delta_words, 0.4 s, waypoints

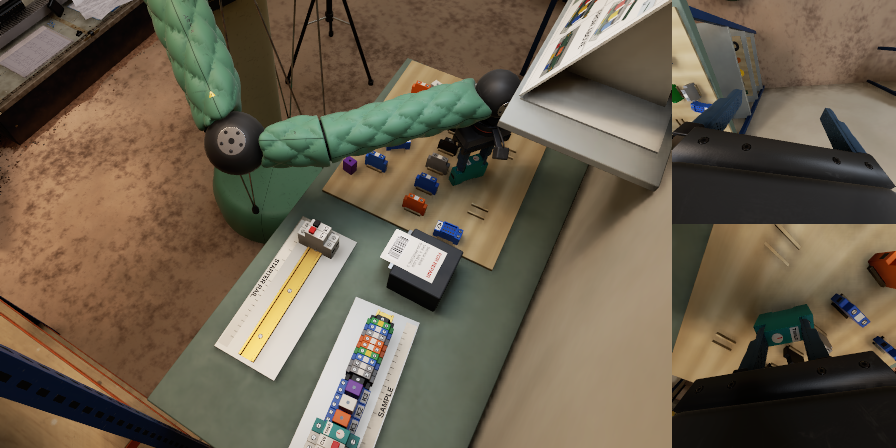R 308 878 673, 0 100 0, -93 0 -37, 44. L 485 700 1214, 0 100 0, 74 0 67, 110. Base. Camera 953, 0 86 50, 100 0 0

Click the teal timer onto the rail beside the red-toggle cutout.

R left 27 up 64 near 16 ccw 10 close 10 L right 0 tipaway 0 B500500500
